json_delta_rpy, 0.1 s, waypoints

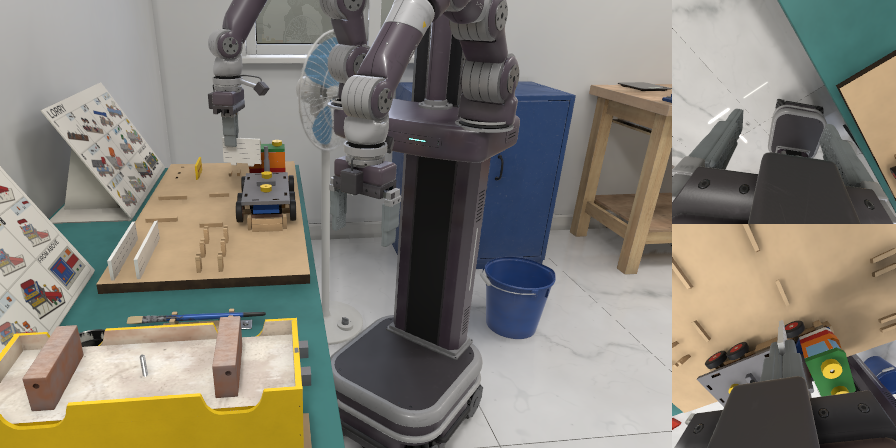R 379 -317 170, 0 -1 -100, -85 -52 0, 5. L 524 184 125, 0 0 -100, 0 -100 0, 94. Base. Camera 1187 648 483, -72 -57 -40, -62 78 1

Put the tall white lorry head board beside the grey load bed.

{"right": {"position": {"x": -27.3, "y": 44.1, "z": -1.9}, "rotation": {"roll": 0.4, "pitch": 0.3, "yaw": 9.1}, "grip": 0.00}, "left": {"position": {"x": -0.1, "y": -0.6, "z": 0.2}, "rotation": {"roll": 0.0, "pitch": -0.1, "yaw": 0.0}}, "base": {"forward": 0.0, "left": -0.5, "turn_left": 0.0}}
